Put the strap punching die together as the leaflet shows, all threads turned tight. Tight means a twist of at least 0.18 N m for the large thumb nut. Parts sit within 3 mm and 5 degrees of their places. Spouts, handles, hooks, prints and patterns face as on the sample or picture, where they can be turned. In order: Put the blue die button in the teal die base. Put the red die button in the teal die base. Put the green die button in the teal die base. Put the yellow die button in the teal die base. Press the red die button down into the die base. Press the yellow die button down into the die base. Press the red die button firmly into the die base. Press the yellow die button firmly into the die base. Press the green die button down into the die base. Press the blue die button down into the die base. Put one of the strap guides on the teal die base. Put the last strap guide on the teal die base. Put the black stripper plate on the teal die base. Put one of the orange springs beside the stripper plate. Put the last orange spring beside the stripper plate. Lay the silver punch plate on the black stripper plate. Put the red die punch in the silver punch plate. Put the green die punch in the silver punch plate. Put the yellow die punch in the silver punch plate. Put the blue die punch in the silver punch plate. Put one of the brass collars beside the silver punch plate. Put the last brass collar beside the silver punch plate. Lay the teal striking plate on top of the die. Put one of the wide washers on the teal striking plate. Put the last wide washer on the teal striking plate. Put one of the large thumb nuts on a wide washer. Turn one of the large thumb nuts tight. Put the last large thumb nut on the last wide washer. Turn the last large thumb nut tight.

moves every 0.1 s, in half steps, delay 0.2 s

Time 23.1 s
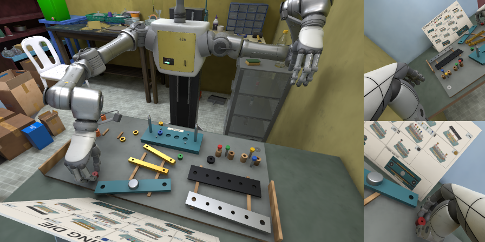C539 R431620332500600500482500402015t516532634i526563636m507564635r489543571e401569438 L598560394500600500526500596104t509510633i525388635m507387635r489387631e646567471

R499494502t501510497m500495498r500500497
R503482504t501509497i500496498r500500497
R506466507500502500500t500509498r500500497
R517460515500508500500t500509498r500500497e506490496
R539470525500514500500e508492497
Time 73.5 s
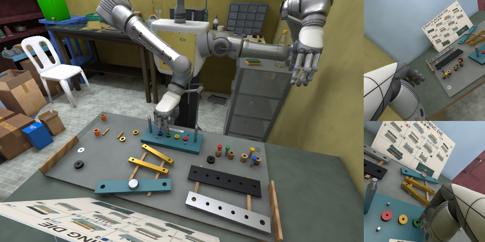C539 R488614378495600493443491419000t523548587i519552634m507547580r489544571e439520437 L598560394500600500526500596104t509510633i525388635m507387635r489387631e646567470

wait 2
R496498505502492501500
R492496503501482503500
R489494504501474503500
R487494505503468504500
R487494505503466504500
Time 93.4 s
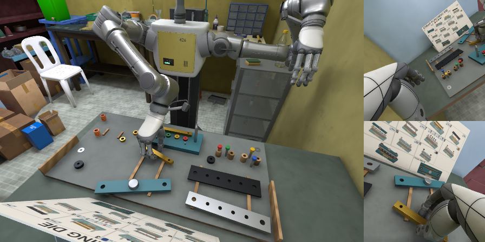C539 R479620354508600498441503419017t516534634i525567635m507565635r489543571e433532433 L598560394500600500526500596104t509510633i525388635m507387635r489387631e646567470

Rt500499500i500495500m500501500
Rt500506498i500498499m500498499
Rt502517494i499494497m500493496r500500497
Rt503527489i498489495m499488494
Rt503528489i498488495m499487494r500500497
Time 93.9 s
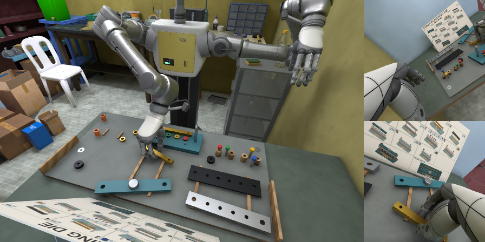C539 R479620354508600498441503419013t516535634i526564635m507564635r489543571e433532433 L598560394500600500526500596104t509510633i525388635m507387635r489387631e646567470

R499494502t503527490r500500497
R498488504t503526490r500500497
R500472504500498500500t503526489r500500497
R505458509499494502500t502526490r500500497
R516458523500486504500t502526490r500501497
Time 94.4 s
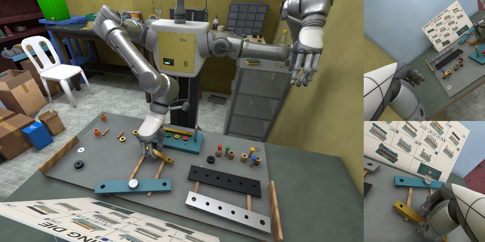C539 R479619355508600498441503419010t516537634i526564635m507564635r489544566e433531433 L598560394500600500526500596104t509510633i525388635m507387635r489387631e646567470

R525468536500478504500t502525490i497487495r500501497
R533480544500470504500t502526490r500501497
R538484546501468507500t502526490r500501498
R536488546501470507500t502526490
R530490540500472504500t502526489r500502499
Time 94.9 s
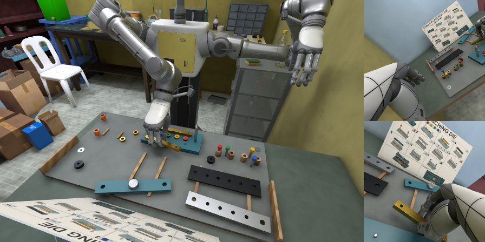C539 R484611361505600498454501411010t516537634i525564635m507564635r489545562e432524436 L598560394500600500526500596104t509510633i525388635m507387635r489387631e646567470

R518502528501482503500t502526489
R510514516501490503500t502526489
R503512508t502525490
Rt502525490
Rt502525490
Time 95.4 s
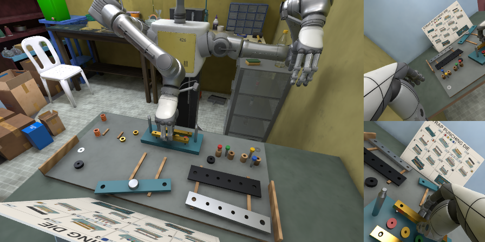C539 R491612369500600499474500403010t516538634i525564635m507564635r489547560e432520437 L598560394500600500526500596104t509510633i525388635m507387635r489387631e646567470

Rt502525489
Rt502525490
R500498504498498499500t502525490
R500500504497496501500t502525490
R500500504t502525490
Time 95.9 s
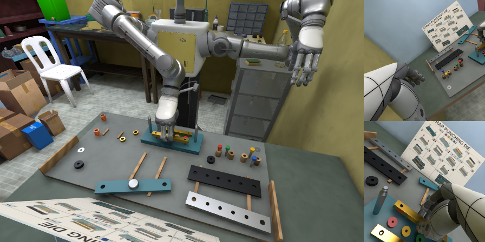C539 R491612369500600499474500403010t516538634i525564635m507564635r489547560e432521437 L598560394500600500526500596104t509510633i525388635m507387635r489387631e646567470

R498500504t502525490
R498500504t502525490
R499500502t502525490
R499500502t502525490
R499500502t502525490
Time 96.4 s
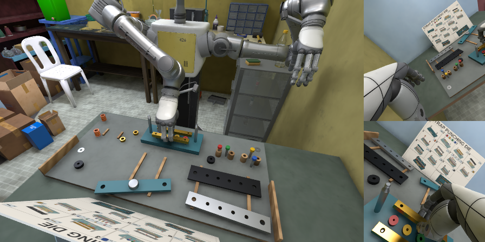C539 R491613370500600499476499403010t516538634i525564635m507564635r489547560e432521437 L598560394500600500526500596104t509510633i525388635m507387635r489387631e646567470

R498502504t502525490
R498502504t502525490
R498504504t501525490
R498504504t501525490
R498504504t501525490
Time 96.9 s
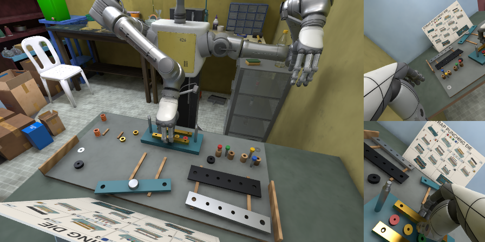C539 R491615370500600498476498403010t516538634i525564635m507564635r489547560e433521437 L598560394500600500526500596104t509510633i525388635m507387635r489387631e646567470

Rt501525490
Rt501525490
R499498502t501525490
Rt501525490
Rt501525490
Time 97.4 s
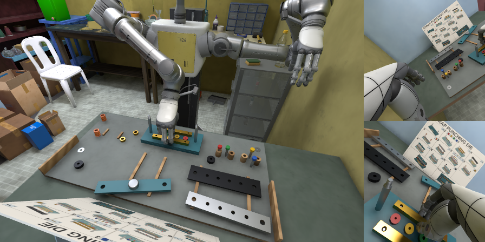C539 R491616370500600499476499403010t516538634i525564635m507564635r489547560e433522436 L598560394500600500526500596104t509510633i525388635m507387635r489387631e646567470

R498496504t501525490
Rt501525490 Lr500502500
Rt501525490 Lr499521500
Rt501525490 Li501500500r499555485
Rt501525490 Lr500563458
Rt501525490 Lr501546444
Rt501525490 Lr502517456
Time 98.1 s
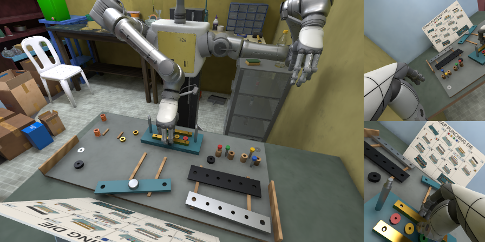C539 R491616370500600499476499403010t516538634i525564635m507564635r489547560e433522436 L598560394500600500526500596104t509510633i525388635m507387635r487426625e646567470

Rt501525490
Rt501525490 Lr501500493
Rt500519493i499490497m499490495 L496500500t501496501i500502501m500502500
Rt500507498i500497499m500496499 L484510488t501493501i500506501m500505500
Rt500499500i500501500m500501500 L469522472t502490501i500509501m500508500
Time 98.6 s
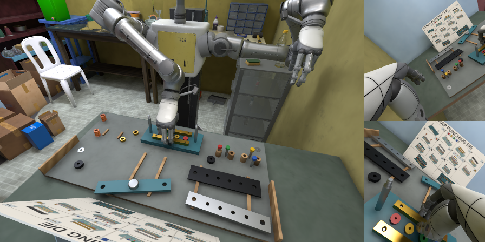C539 R491616370500600499476499403010t516538634i525564635m507564635r489547560e433522436 L598560394500600500526500596104t509510633i526388635m507387635r490457572e646567470

L450538455t502490500i500509500m500510500
Ri499501500 L437550442t502491500i500503498m500511500
R499492502t500500499m500501500 L429554434t502491500m500511500
R498484504t500498500i500503500m500503500 L429554434t501496500i500502499m500505500
R498474504t499495500i500505500m500505500r500499503 L442546444t501496500i500506500m500505500e478424472
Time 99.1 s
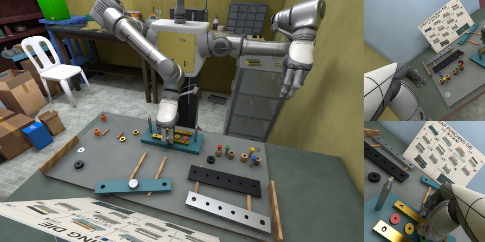C539 R491616370500600498476498403015t516535634i525566635m507565635r489547560e433522436 L587570382500600501526499596079t511496634i525401636m506401635r490457571e645560468

R498468504i500504500r500499505 L457538456t501497500i500504500m500504500e484492459
R496462503t500497500i500502500r500499506 L458534458i500503500e483554437
R487442509498500499500r500499506 L447542449i500503500e470586413
R470420517499498497500r500499505 L436550439i500504500e457596403
R445422534499496493500r500498504 L427554435t500498500i500500499m500502500
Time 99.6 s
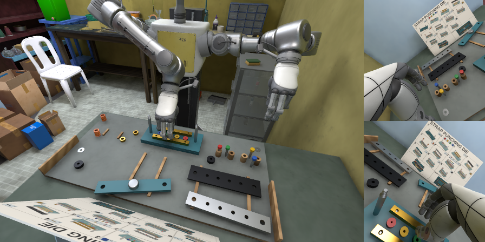C539 R491608370500600498476498403024t515530634i525570635m507570635r489546566e432519438 L573582368500600501526499596067t512490634i525405636m506408635r490457571e640550457

R423440548498496490500r500499503e407454547 L427554435t500489499i500503500m500506499r500499498
R410464555497496488500r500499502e399466552 L428554436t500501500i500501500m501500500r499500500
R405480557497494488500e392480556 L432556433t500503500
R404488559497494488500 L433558431t499506500r500500501
R402490558499494488500 L432556433m500499500
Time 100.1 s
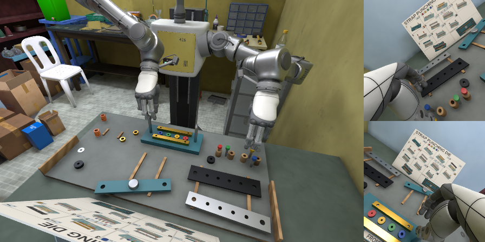C539 R474593380508600495479497402024t515531634i525570635m507570635r489544571e412506449 L555597349500600501527499596059t513485634i525409636m507411635r489457570e625572434

R402492558499494488500 L435554437
R401492560497494488500 L438552438
R403492561497494488500e401518590 L453548454
R404492559499494488500e409522597 L474542475
R406490560499494488500e412530604 L493526490
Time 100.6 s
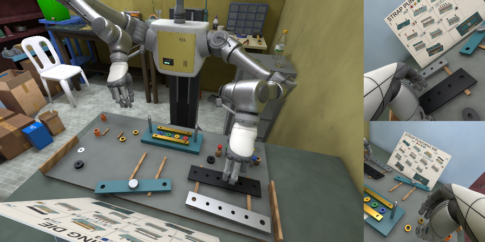C539 R448590394519598492484495401024t515531634i525570635m507570635r489543571e382505469 L538612331500600501527499596065t512490634i525409636m507409635r489456571e606584419

R404490559497494488500e417538611
R410492555497496488500e430540608
R420494549499496488500e446542596
R443504533499496493500
R469516519500498496500
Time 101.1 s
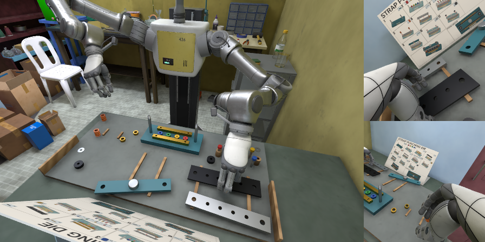C539 R424588409530595491488494401024t515531634i525570635m507570635r489543571e359513498 L536617329500600500527500596065t512490634i525409636m507409635r489456571e602587417

R490516507 L502500501
hold
hold
hold
hold
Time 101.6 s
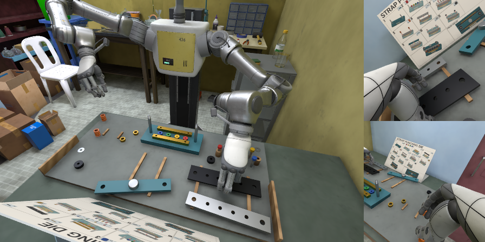C539 R418590412533594491490494401024t515531634i525570635m507570635r489543571e353518508 L536617329500600500526500596065t512490634i525409636m507409635r489456571e602588417

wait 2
R502500501 L501496503
hold
L501496503
R501498503
hold
L501502503
L501510503
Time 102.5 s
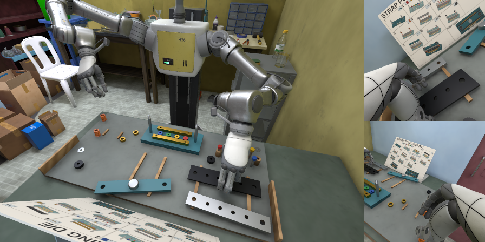C539 R418591412533594491490494401024t515531634i525570635m507570635r489543571e353518507 L536616329500600500526500596065t512490634i525409636m507409635r489456571e602587417

L501518503
L499520502
L501516503
hold
L501500503
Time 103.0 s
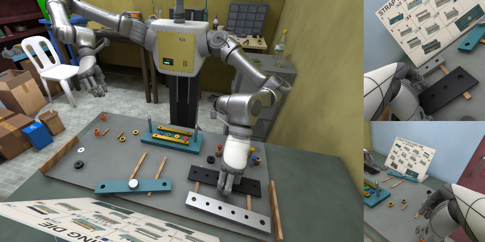C539 R418590412533594491490494401024t515531634i525570635m507570635r489543571e353518507 L536620329500600500526500596065t512490634i525409636m507409635r489456571e602589418

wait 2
Lt501497500i500502500m500503500
Lt501495500i500505500m500505500
Lt501495500
Lt501495500i500505500m500505500
Lt501496500i500505500m500505500
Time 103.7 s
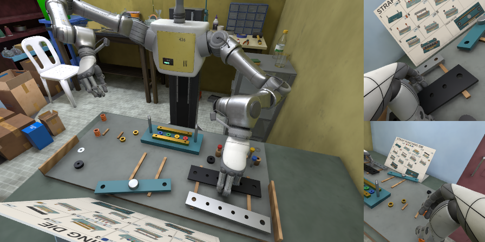C539 R418590412533594491489494401024t515531634i525570635m507570635r489543571e353518507 L536621329500600500526500596060t512487634i525411636m507411635r489456571e602590418

Lt501496500i500505500m499500500
Lt500497500i500501500m500501500
Lt501485498i500506499m500506498r500500498
Lt502475495i499511498m500512497r500500497
Lt502471494i499514498m499514497r500500497
Lt502471493i499515497m499515496r500500497
L500494500t502471493r500500497
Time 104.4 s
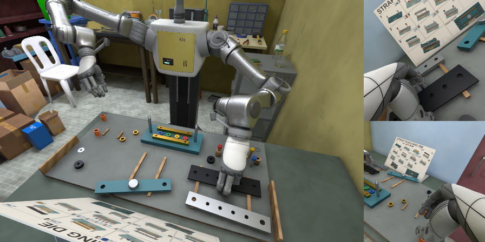C539 R418590412533594491490494401024t515531634i525570635m507570635r489543571e353518507 L536621329500600500526500596050t513482634i526416635m507416635r489456569e602590418

L500484500t502471493r500500497
L501464503t502471493r500500497
L497440507t502471493r500499497
L487412518t502471493r500499497
L474404532t502471493i498515498r500499497
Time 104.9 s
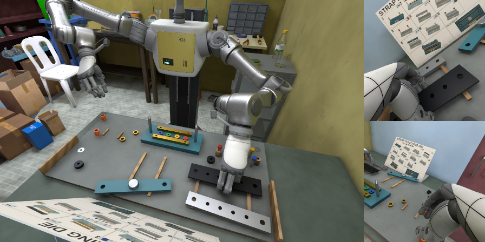C539 R418591411533594491489494401024t515531634i525570635m507570635r489543571e353518507 L536619329500600501526499596050t513482634i526416635m507416635r489456565e602589417

L458414547t502471493
L445436561t502471493r500499498
L438454571t502471493r499498499e484488488
L434468575t502471493e478492485
L431472576t502471493e471494482
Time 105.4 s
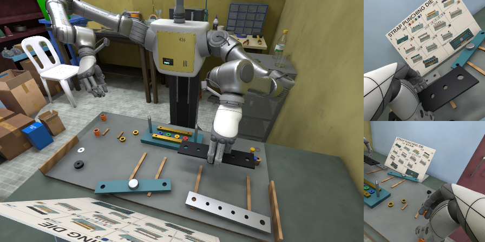C539 R418590412533594491490494401024t515531634i525570635m507570635r489543571e353518507 L528599338500600500526500596050t513482634i525416636m507416635r489455561e600581414

L431474578t502471493
L431476578t502471493
L431476578t502471493
L431474578t502471493m500514497e454486476
L437478574t502471493e462466478
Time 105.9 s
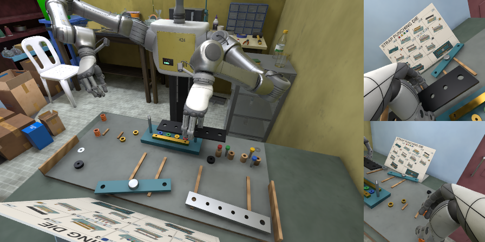C539 R418591412533594491490494401024t515531634i525570635m507570635r489543571e353518508 L508593359500600500526500597050t513482634i525416636m507416635r488453560e593580410

L445488565t502471493e469458481
L459502549t502471493e477466487
L478518529t502471493e489490495
L492524512t502471493e496510500
Lt502471493e497512501
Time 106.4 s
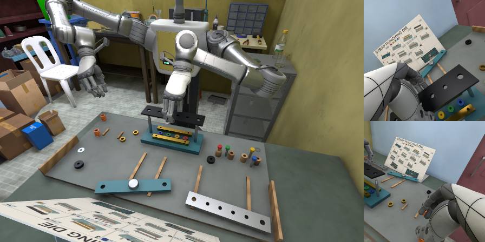C539 R418590412533594491490494401024t515531634i525570635m507570635r489543571e353518507 L493591375500600500526500596050t513482634i525416636m507416636r488453560e584573405

Lt502471493
Lt502471493
L501494503t502471493
L501496503t502471493
L502500501499500497500t502471493
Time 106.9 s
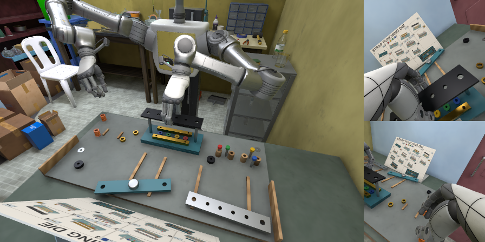C539 R418591412533594491490494401024t515531634i525570635m507570635r489543571e353518507 L493594376500600500526500596050t513482634i525416636m507416636r488453560e584574405

L502504501499498497500t502471493
L501506503t502471493
L501508503t502471493
L501506503t502471493
L501504503t502471493
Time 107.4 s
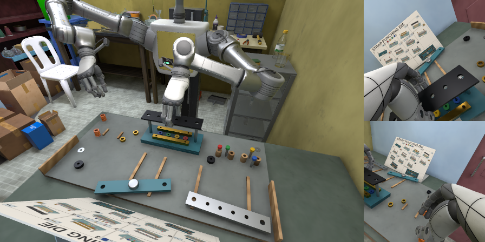C539 R418591412533594491489494401024t515531634i525570635m507570635r489543571e353518507 L493596376501600500525500597050t513482634i525416636m507416636r488453560e583575405

L501502503t502471493
Lt502471493
L503498504t502471493
L503500504t502471493
L501500503t502471493
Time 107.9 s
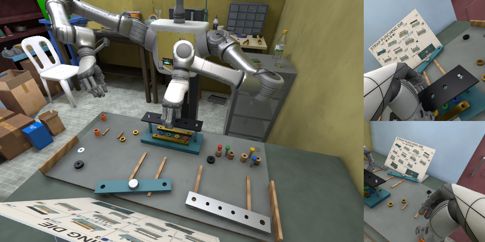C539 R418591412533594491490494401024t515531634i525570635m507570635r489543571e353518507 L493598376501600500526500597050t513482634i525416636m507416636r488453560e584576405

L501500503t502471493
L502502501t502471493
L502504501t502471493m499515496
L501506503t502471493
L501506503t502471493
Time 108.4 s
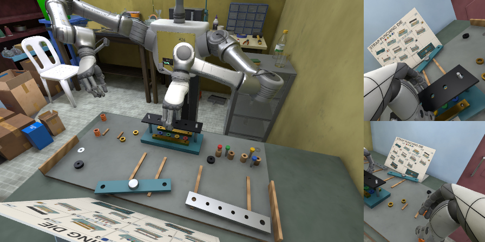C539 R418591412533594491489494401024t515531634i525570635m507570635r489543571e353518507 L493600376501600500526500597050t513482634i525416636m507416636r488453560e584577406

Lt502471493
Lt502471493
Lt502471493
Lt502471493
L501498503t502471493
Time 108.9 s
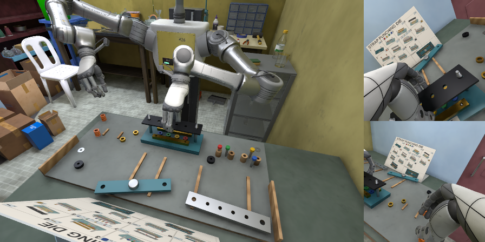C539 R418591412533594491490494401024t515531634i525570635m507570635r489543571e353518507 L493602376501600500526500597050t513482634i525416636m507416636r488453560e584579406

L501508503t502471493i499515497
L503522504t501471493
L501534503t501471493
L501538503t501471493
L501534503t501471493e504520506
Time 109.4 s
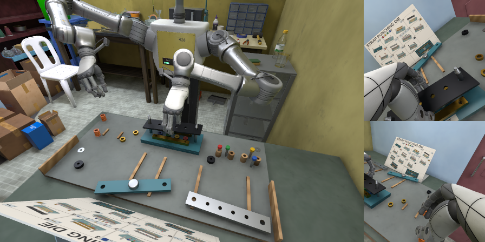C539 R418591412533594491490494401024t515531634i525570635m507570635r489543571e353518507 L493606376501600500526500597050t513482634i526416636m507416636r488453560e584580406

L501524503t501471493m500514496e505512504
L501508503t501471493e504504502
Lt501470493
Lt501470493
Lt501471493
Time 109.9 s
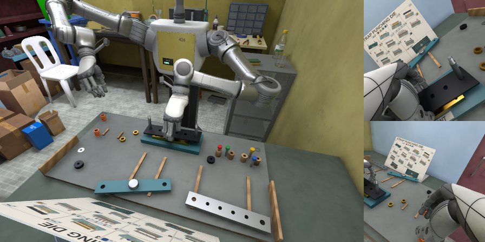C539 R418591412533594491490494401024t515531634i525570635m507570635r489543571e353518507 L493613376501600500526500597050t513482634i526417635m507416635r488453560e585585408

Lt501470493
L502494501502500505500t501470493
L504494502503500508500t501470493
L504494502503500508500t501470493
L501494503501500507500t501470493
L501496503t501470493
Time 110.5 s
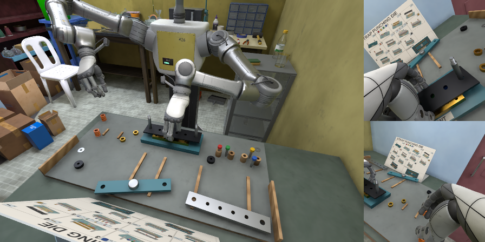C539 R418591412533594491490494401024t515531634i525570635m507570635r489543571e353518507 L493613376498600501525500597049t513482634i526417635m507416635r488453560e587585409

Lt501470493
Lt501470493
Lt502470493
Lt502470493
Lt502470493
R502504501501500503500t499497500i500504500m500504500 L501498503t501482497i499509499m499509498
R496516498502500510500 Lt500497500i500501500m500502500
R493532492503500517500m500503500 Lt500501500i500499500m500499500
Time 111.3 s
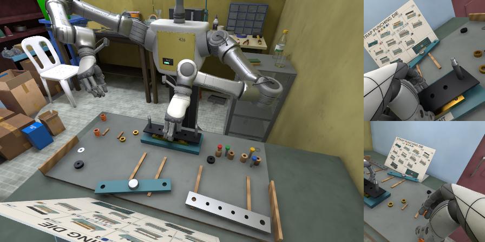C539 R418591412533594491489494401024t515531634i525570635m507570635r489543571e353518507 L493613376495600501525500597050t513482634i526417635m507416635r488453560e588586409

R490550489506500525500
R487562485509500533500e527488429 L502498501t500501500i500499500m500499500
R485566484510500536500e533488420 L502492501t500502500m500499500
R489560486508500530500e531496428 L504480502t499504500i500496500m500496500
R493550492504500520500e521506446 L504462502t499507500i500493500m500493500r500502504
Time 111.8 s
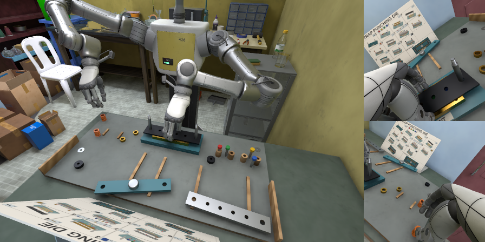C539 R414603409513599496491498400030t515528634i525574635m507574635r489543571e357517497 L493613376495600501525500597052t513483634i526415636m507415635r488453560e588586409

R496536498502500510500 L510446502i500494500m500495500r500501505
L530428501501502503500i500497500r500501506
R500504504 L556430498502504505500t500501500r501501506
R503496504499500502500 L582448494502506510500r501501505
L598470493502506510500r501502504
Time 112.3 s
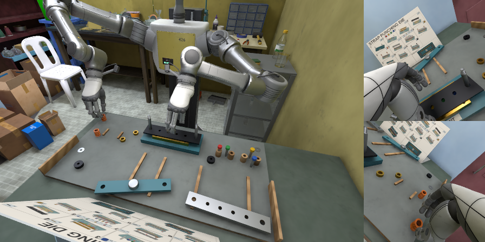C539 R412614407501600500491500400030t515528634i525574635m507574635r489543571e361517486 L497600376494600502526500596065t512490634i526409636m507409635r489455566e590580409

L605482492502506510500
L605486492501506512500e603470577
L605488492501506512500e601466587
R499498502 L605486492502506510500
L605486492502506510500
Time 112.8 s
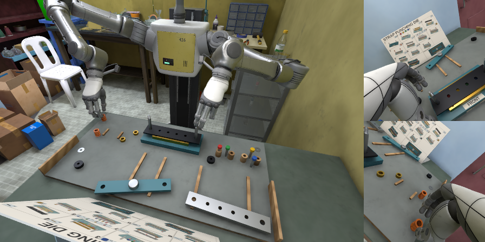C539 R412613407501600500491500400030t515528634i525574635m507574635r489543571e362517486 L523593373484599504532502595065t512490634i526409636m507409635r490457571e616572424

L604488491502506510500
L605488492501506512500
L605488492501506512500
L605486492502506510500
L601486492502506510500
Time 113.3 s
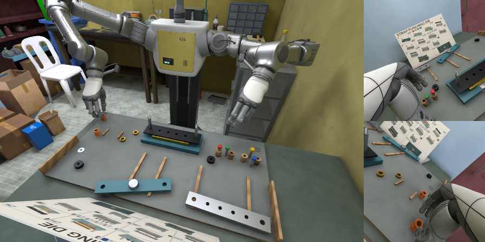C539 R412613407501600500491500400030t515528634i525574635m507574635r489543571e362517485 L551590371475597506537504593065t512490634i526409636m507409635r490457571e637558450

L591490494500504509500
L572496496501504507500
L544508501
L521514503e498496504
R499500502 L509510504
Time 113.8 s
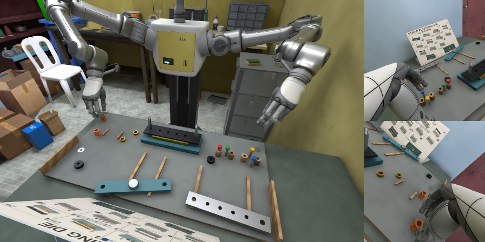C539 R412613407500600500491500400030t515528634i525574635m507574635r489543571e362517485 L574588369467594508541507591065t512490634i526409636m507409635r490457571e640538466

hold
L499498506500500500500
hold
L499498506
hold
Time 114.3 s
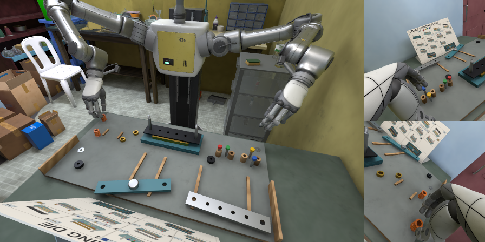C539 R412613407500600500491500400030t515528634i525574635m507574635r489543571e362517486 L575591369467594509542506591065t512490634i526409636m507409635r490457571e640536467

R496500503
hold
hold
hold
R499510502
R499520502
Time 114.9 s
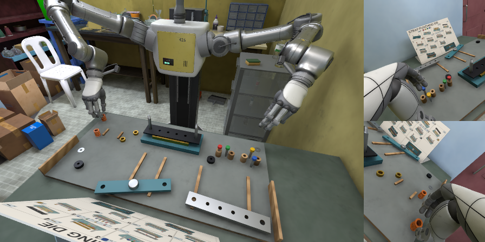C539 R412614407500600500491500400030t515528634i525574635m507574635r489543571e361517486 L575591369467594509542506591065t512490634i526409636m507409635r490457571e640536467

R498526504
R500524504
R501514503
hold
hold
